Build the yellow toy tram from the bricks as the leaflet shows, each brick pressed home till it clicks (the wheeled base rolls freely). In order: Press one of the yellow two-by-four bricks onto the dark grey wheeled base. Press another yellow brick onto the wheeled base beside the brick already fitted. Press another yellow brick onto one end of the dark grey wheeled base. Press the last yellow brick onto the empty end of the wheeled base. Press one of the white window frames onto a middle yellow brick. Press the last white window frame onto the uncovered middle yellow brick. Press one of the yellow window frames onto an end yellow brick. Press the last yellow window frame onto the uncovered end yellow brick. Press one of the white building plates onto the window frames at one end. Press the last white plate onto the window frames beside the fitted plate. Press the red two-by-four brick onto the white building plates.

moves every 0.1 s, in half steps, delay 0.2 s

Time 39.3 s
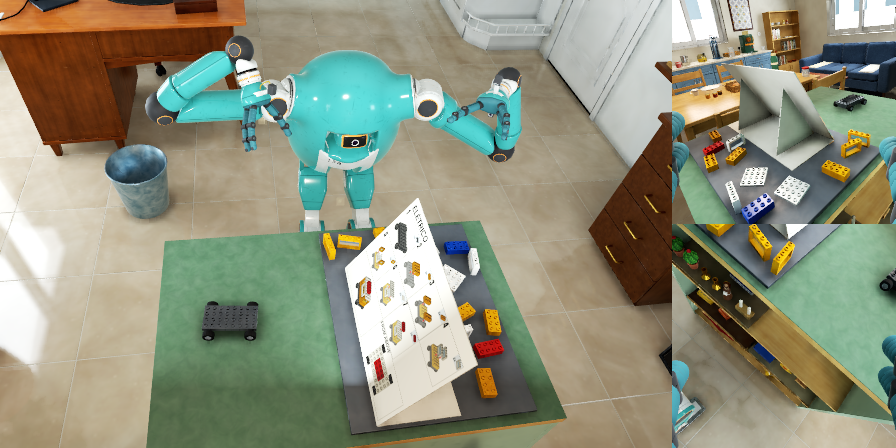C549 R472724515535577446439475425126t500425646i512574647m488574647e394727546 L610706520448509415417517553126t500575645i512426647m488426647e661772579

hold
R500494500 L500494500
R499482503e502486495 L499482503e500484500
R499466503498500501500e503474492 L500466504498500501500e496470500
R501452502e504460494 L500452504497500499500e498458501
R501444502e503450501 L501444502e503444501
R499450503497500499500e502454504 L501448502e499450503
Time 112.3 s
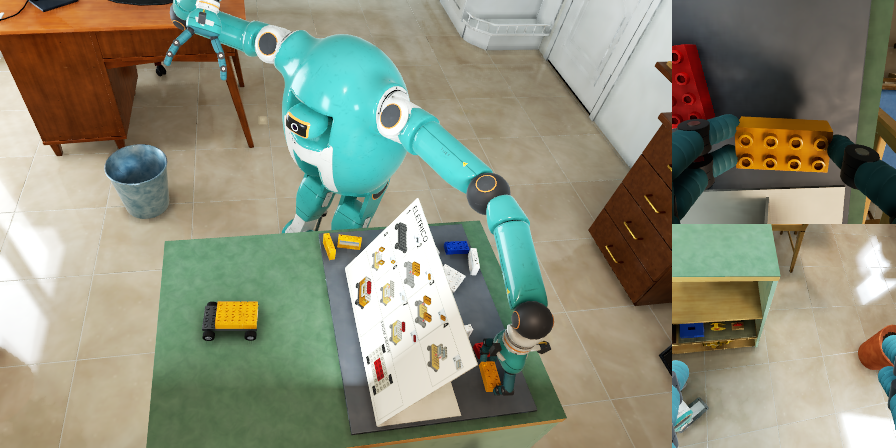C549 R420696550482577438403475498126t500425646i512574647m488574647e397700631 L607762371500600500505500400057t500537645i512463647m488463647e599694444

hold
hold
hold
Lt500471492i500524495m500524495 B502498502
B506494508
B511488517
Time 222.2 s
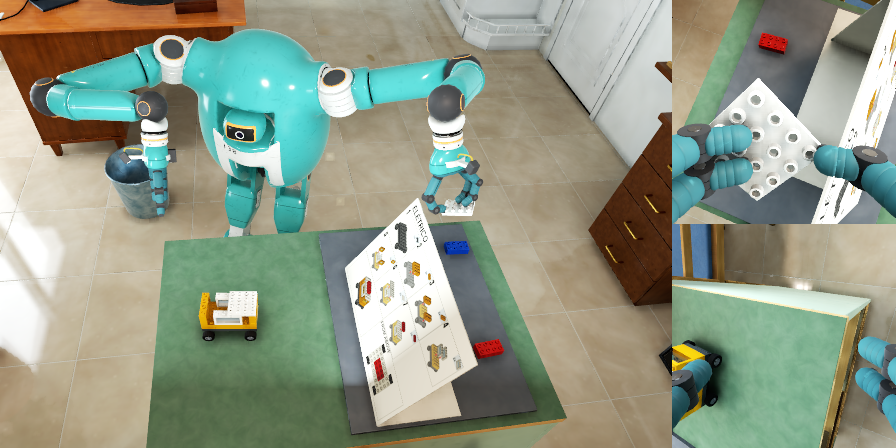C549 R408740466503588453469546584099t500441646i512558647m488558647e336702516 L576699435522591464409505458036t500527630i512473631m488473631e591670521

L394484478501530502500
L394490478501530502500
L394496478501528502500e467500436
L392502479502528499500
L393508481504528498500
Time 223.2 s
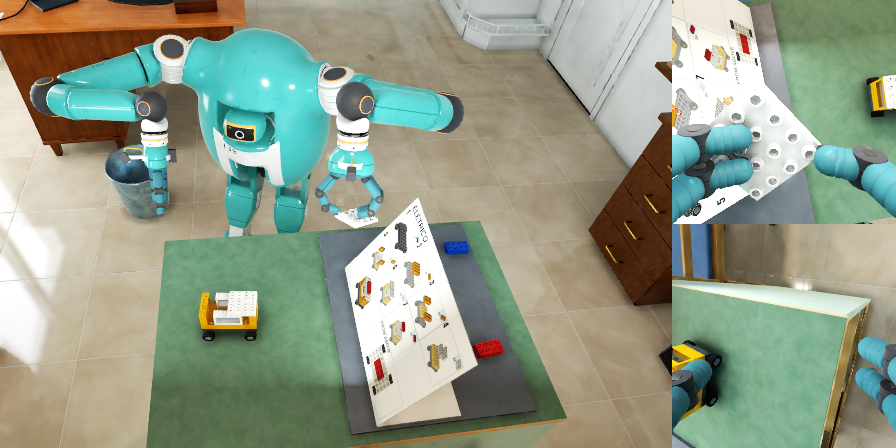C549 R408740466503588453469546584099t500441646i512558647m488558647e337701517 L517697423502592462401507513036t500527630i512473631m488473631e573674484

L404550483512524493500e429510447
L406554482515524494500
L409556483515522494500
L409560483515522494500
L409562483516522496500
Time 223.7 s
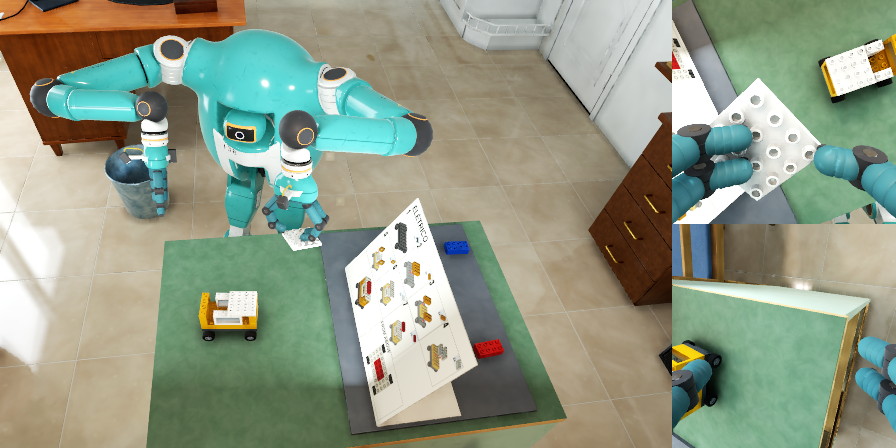C549 R408740466503588453469546584099t500441646i512558647m488558647e336702516 L490709418500596473407510536036t500527630i512473631m488473631e553677467

L409562483516522496500
L410562485516522496500
L410562485516522496500
L413562483514522498500
L424568483513518499500
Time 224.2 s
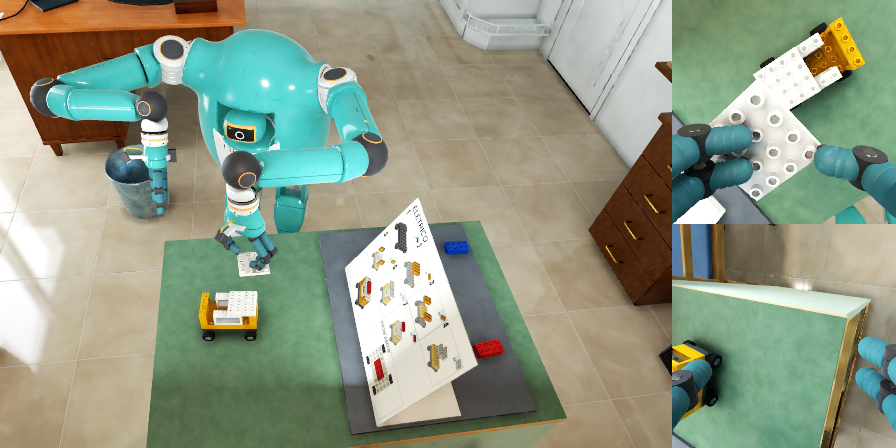C549 R408740466503588453469546584099t500441646i512558647m488558647e336702516 L465726414501599488418507556036t500527630i512473631m488473631e528685458

L439572484508512499500
L462564485504508500500
L480550487
L493526492
L497508499
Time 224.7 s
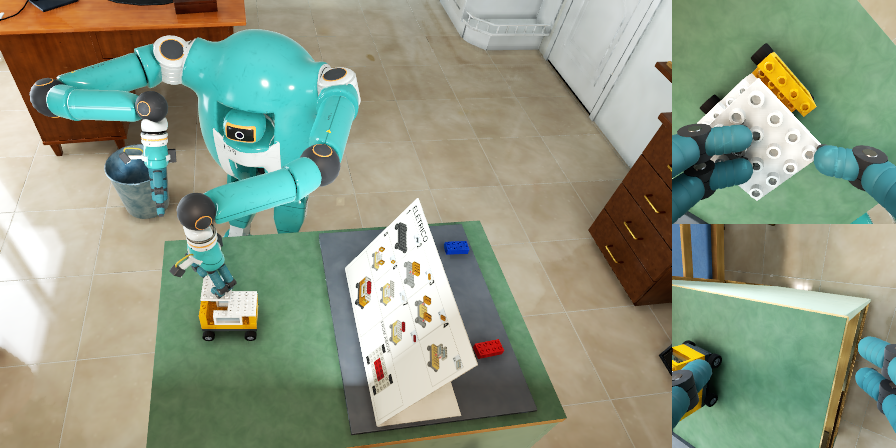C549 R408740466503588453469546584099t500441646i512558647m488558647e336702516 L447744410502600499427502568036t500527630i512473631m488473631e504693457

hold
hold
L497508499499500498500
L494514496500500496500
L494522496500500496500
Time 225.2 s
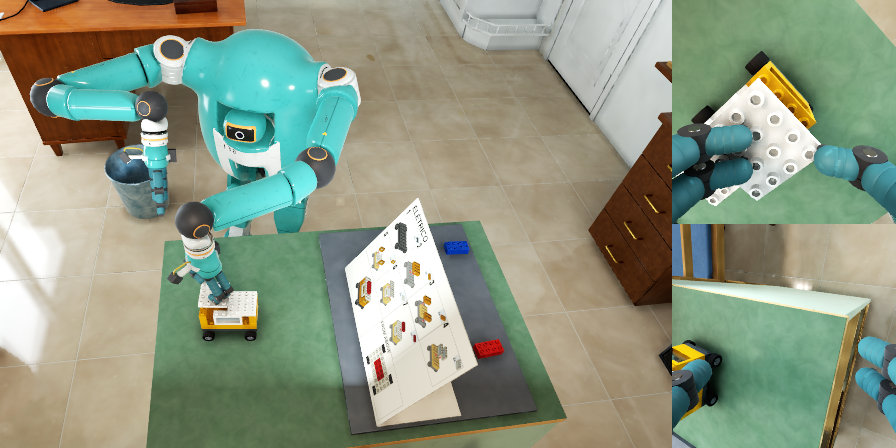C549 R408740466503588453469546583099t500441646i512558647m488558647e336702516 L446747409501600499427502568036t500527630i512473631m488473631e503695457

L497522497
L499522498499500498500
L500516500
hold
hold
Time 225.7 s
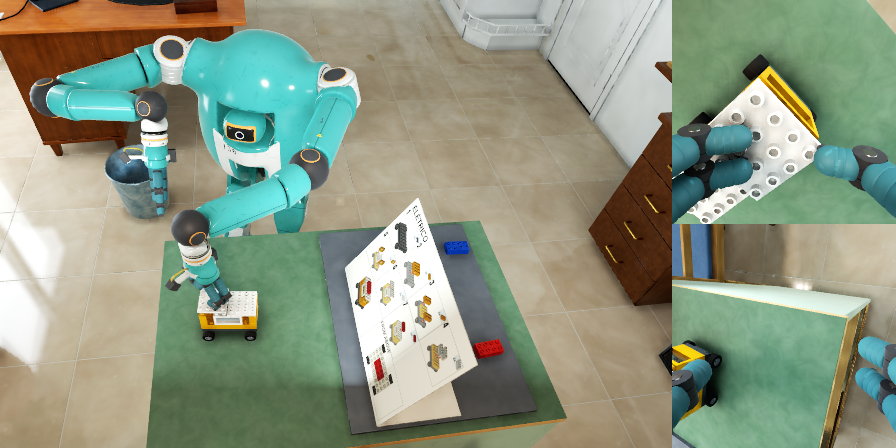C549 R408740466503588453469546584099t500441646i512558647m488558647e336702516 L445753408504600499427504568036t500527630i512473631m488473631e499697458

hold
L502500499503498501500
L501502497
hold
hold
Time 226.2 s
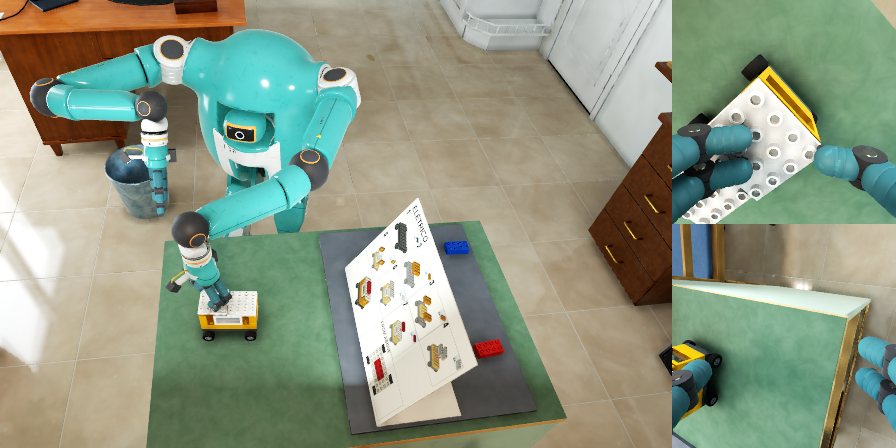C549 R408740466503588453469546583099t500441646i512558647m488558647e336702516 L445754408504600499427503568036t500527630i512473631m488473631e499698458

hold
L501504502
L503508501498502501500
L502510499
L502510499
L502514499503500501500
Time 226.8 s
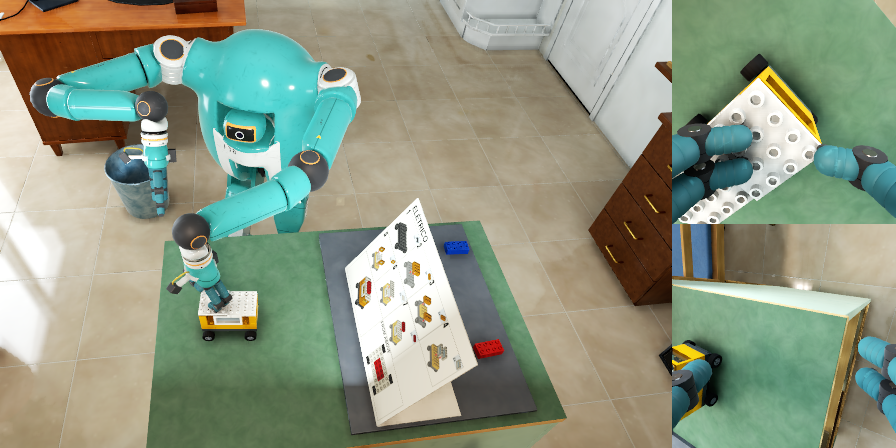C549 R408740466503588453469546584099t500441646i512558647m488558647e336702516 L445755408504600499427503568036t500527630i512473631m488473631e499698458

L502518499506500504500
L502520499507500506500
L502524499506500504500
L502528499
L502530499503500501500
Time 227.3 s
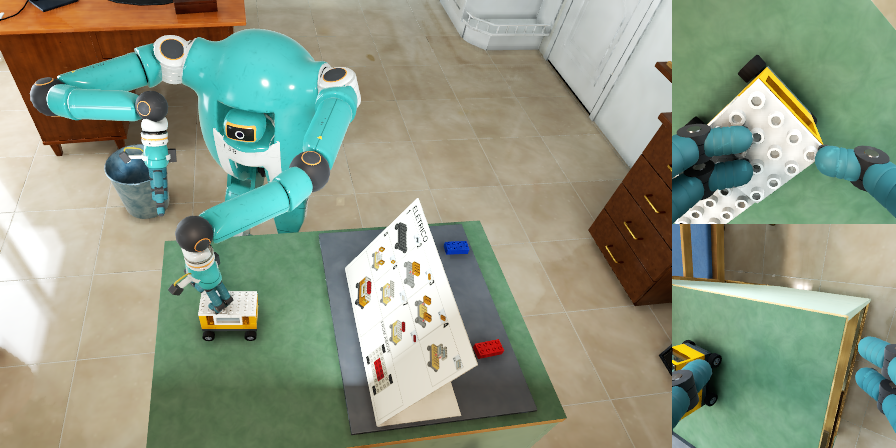C549 R408740466503588453469546584099t500441646i512558647m488558647e336702516 L445755408501600501427500568037t500528629i512474629m488474629e500699458

hold
hold
L502518499502500499500
L503510501501500497500
L501504502498500496500
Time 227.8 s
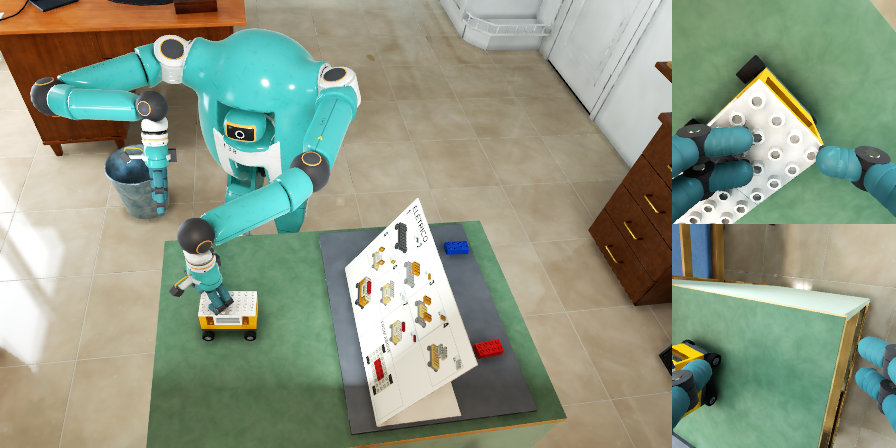C549 R408740467503588453469546584099t500441646i512558647m488558647e336702516 L445756408500600502427499568037t500528629i512474628m488474629e500700458

L498500501496500495500
L500498500496500495500
hold
L500500500t500493498i500507498m500507498
hold
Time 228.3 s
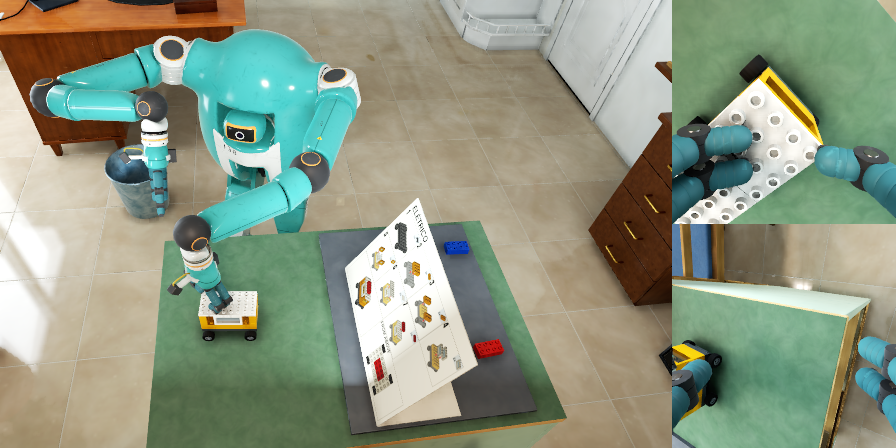C549 R408740466503588453469546584099t500441646i512558647m488558647e336702516 L445756408504600499427504569037t500527629i512473630m488473631e499699458

hold
hold
hold
L498504501
hold
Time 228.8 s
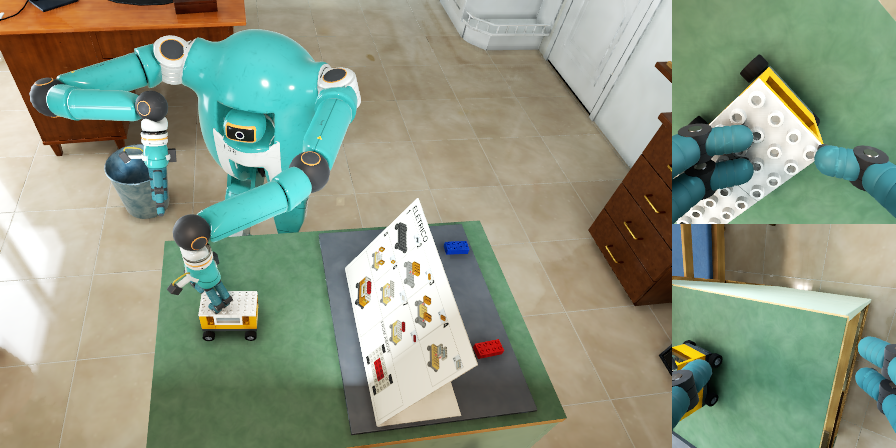C549 R408740466503588453469546583099t500441646i512558647m488558647e336702516 L445756408504600499427504568036t500527630i512474630m488474631e499699458

hold
hold
L501502502t500496499i500503499m500503499
Lt500500501i500501500m500501500
L500500500t500502500i500498500m500498500
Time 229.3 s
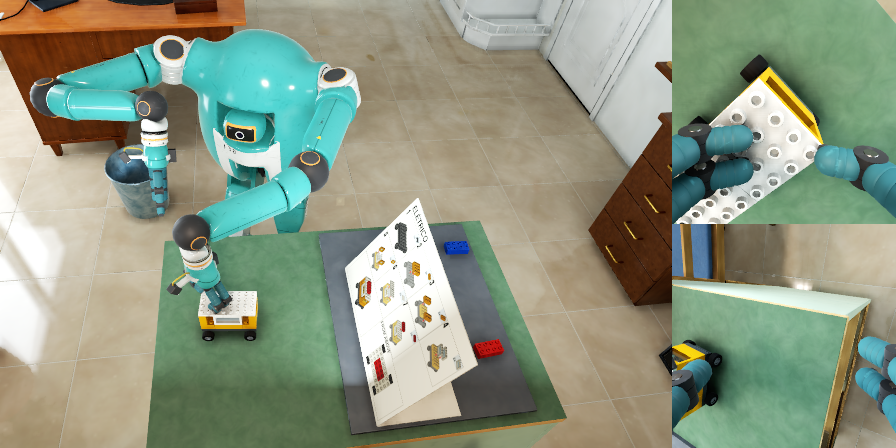C549 R408740466503588453469546583099t500441646i512558647m488558647e336702516 L445756408504600499427504568036t500527630i512474630m488474631e499699458

L500500500t500503500i500497500m500497500
Lt500503500i500497500m500497500
L500496500
L500482500
L502468499499500503500
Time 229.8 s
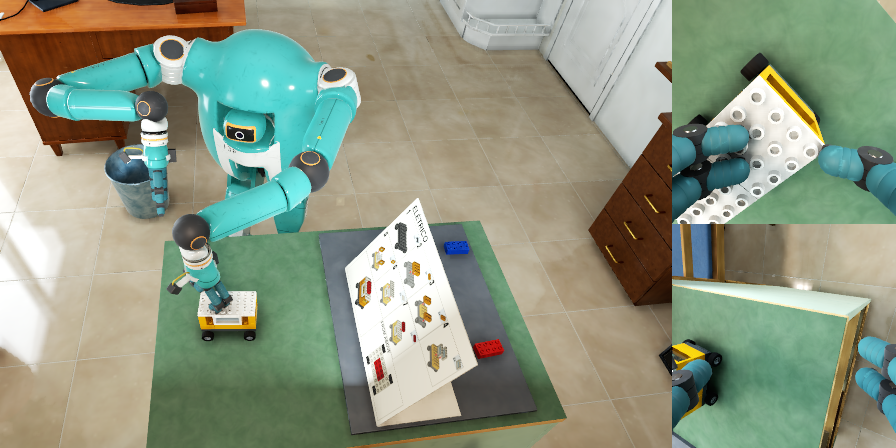C549 R408740466503588453469546583099t500441646i512558647m488558647e336702516 L445756408504600499427504569042t500530630i512471631m488471631e499699458

L517458500492500507500
L532456498484500513500
L538464498481500516500
L534478499484500515500
L519492499490500508500
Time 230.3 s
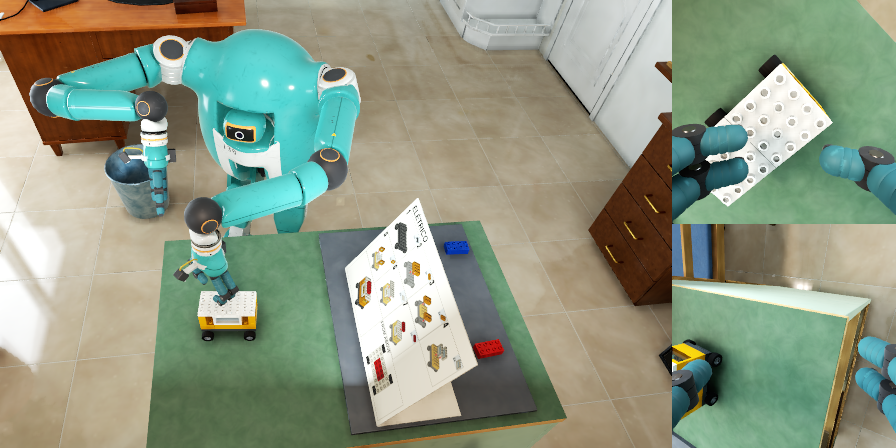C549 R408740466503588453469546583099t500441646i512558647m488558647e336702516 L449746408497599490427504568043t500530630i512471631m488471631e509695456

L504498498
hold
hold
Lt500501500m500499500
Lt500505505i500494505m500494505
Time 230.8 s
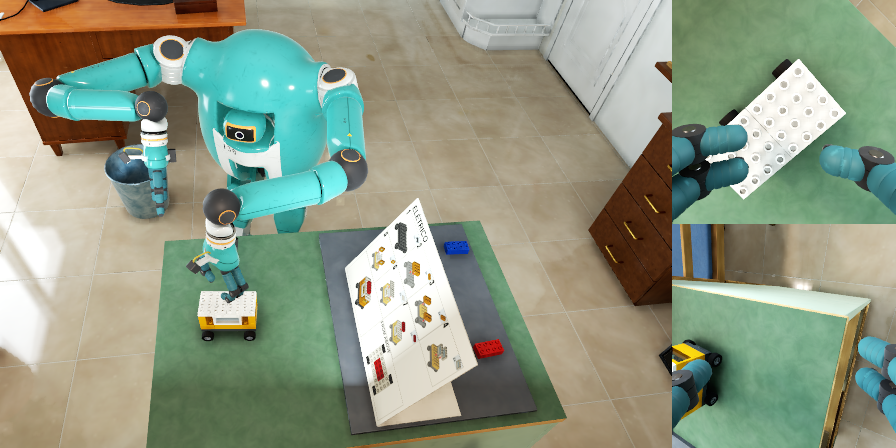C549 R408740466503588453469546584099t500441646i512558647m488558647e336702516 L452744408492598484427505568043t500530630i512471631m488471631e521694456

Lt500516513i500481514m500481513
Lt500529516i500466516m500466515
Lt500534511i500464510m500464510
Lt500525504
Lt500516499i500489500m500489500
Li500496499
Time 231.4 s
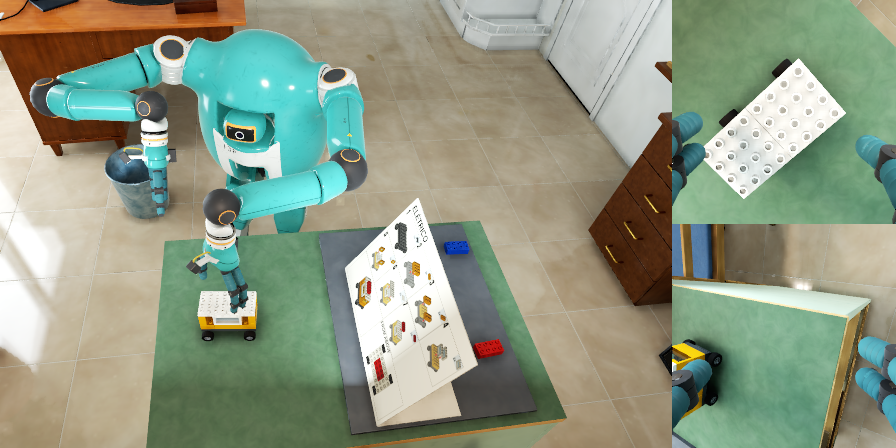C549 R408740466503588453469546583099t500441646i512558647m488558647e336702516 L452744408492598485427505568115t500564647i512433647m488432647e520694456

hold
hold
B499504493
B497511481
L503500501 B495518468
B494524457
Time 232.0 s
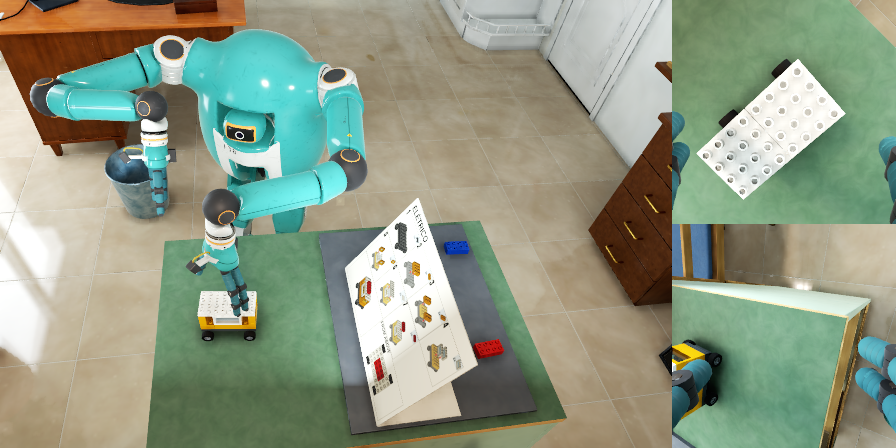C549 R408740467503588453470546584099t500441646i512558647m488558647e337702517 L452744408492598485427505569126t500575646i512426646m488426647e520694456

B493529449
B492532444
B492533442
B493532444
B494529450
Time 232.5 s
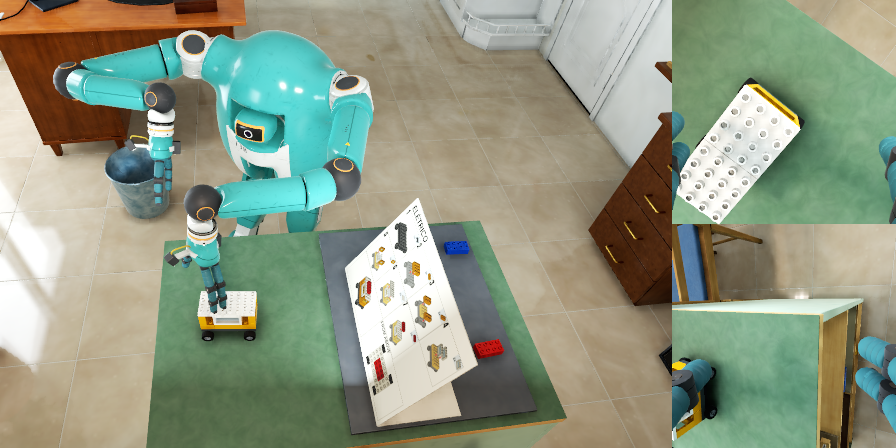C549 R407740476495588453484546588099t500441646i512558647m488558647e345702538 L440744411489598486440505580126t500575646i512426646m488426647e516694447

B494524458
B496517470
B498509483
hold
hold
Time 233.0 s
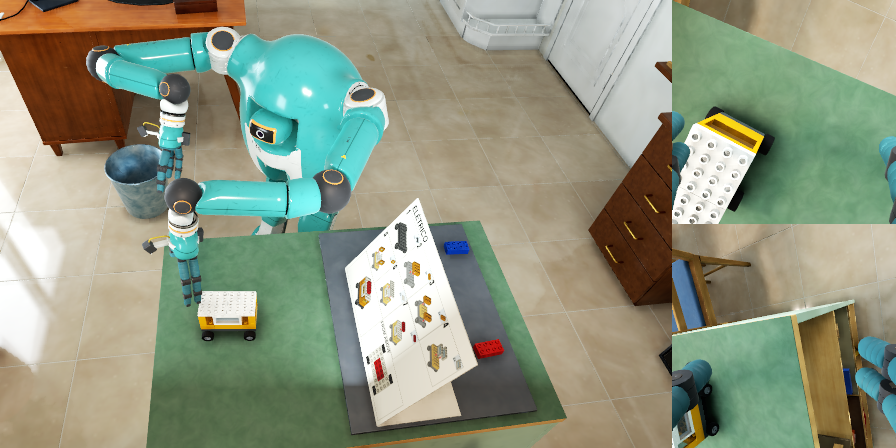C549 R409740486487588455500546589099t500441646i512558647m488558647e358702558 L430744417487598488455505589126t500575646i512426646m488426647e510694439

hold
hold
hold
L521484494498498501500t500494500i500508501m500506500
L542466487496494502500t500488500i500513501m500512500
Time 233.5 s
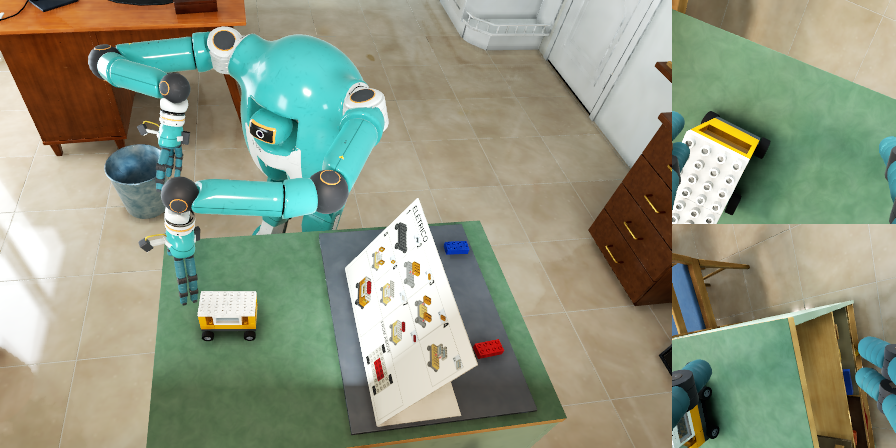C549 R408740487486588455501546589099t500441646i512558647m488558647e358702559 L429744417487598488455505589126t500575646i512426646m488426647e509694438

L563448474493490503500i500512500
L574438464491488504500t500491499i500510499m500510499
L578432458489486505500t500493499i500510499m500510499
L576434458489486505500t500494500i500511500m500511500
L576432458489486505500t500494500i500505500m500510500
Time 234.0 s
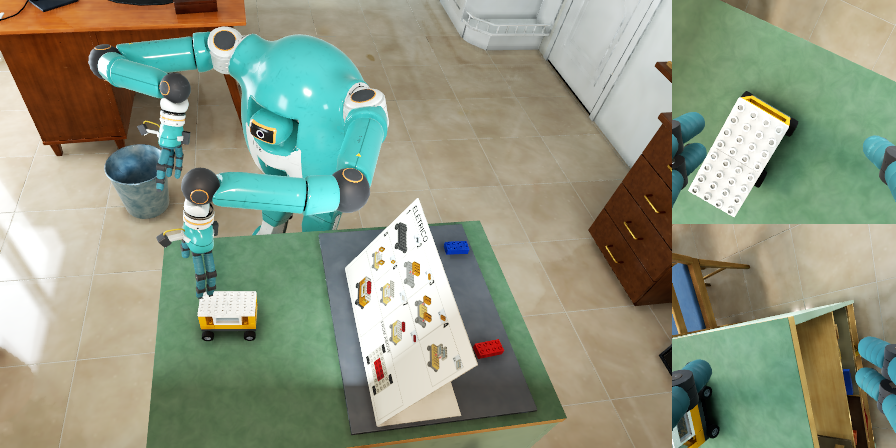C549 R408740487486588455500546589099t500441646i512558647m488558647e358702559 L441734412486597482449508586106t500562646i512440647m488439647e522689436

L577432460490486506500t500493500i500505500m500505500
L579436461490486506500t500492500i500505500m500504500
L581438461489486505500t500502500i500502500m500501500
L584440462491486504500t500499500i500505500m500506500
L586444463493484505500t500497500i500501500m500501500
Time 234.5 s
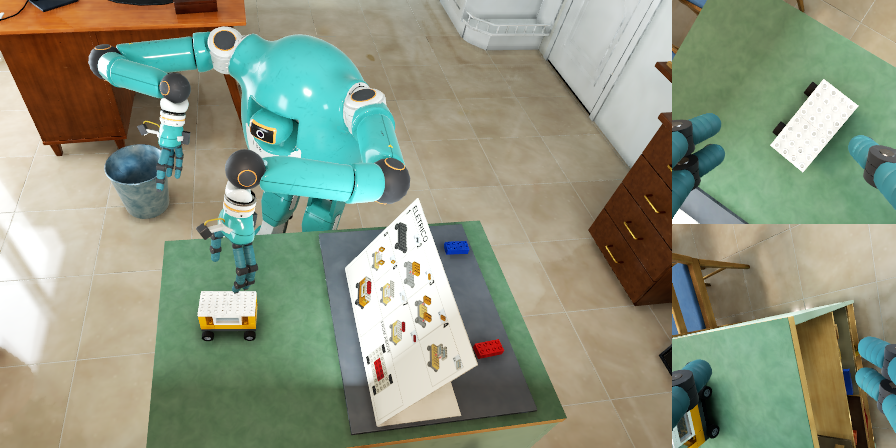C549 R408740487486588455501546589099t500441646i512558647m488558647e358702559 L463715400483594470438513577084t500552646i512451647m488451647e542681437

L592450465493484505500t500497500
L595456468493482503500t500495500i500503500m500502500
L598462469494482502500t500498500i500499500m500499500
L600468470496482502500t500496500i500503500m500502500
L602474474498480501500t500499500i500499500m500499500
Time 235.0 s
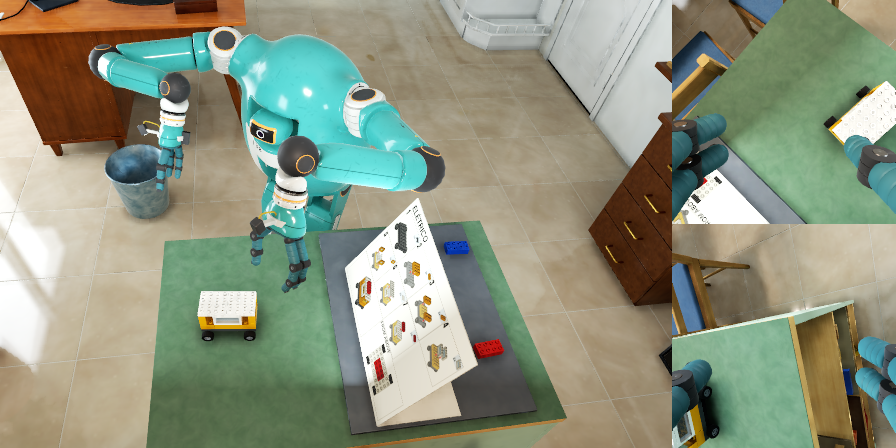C549 R408740487486588455501546589099t500441646i512558647m488558647e358702559 L487701390485591461426516566079t500550646i512454647m488454647e559676441

L605480477498480501500m500499500
L606486480500480500500t500501500
L607490482500480500500
L607494482500478500500
L607496482502478499500
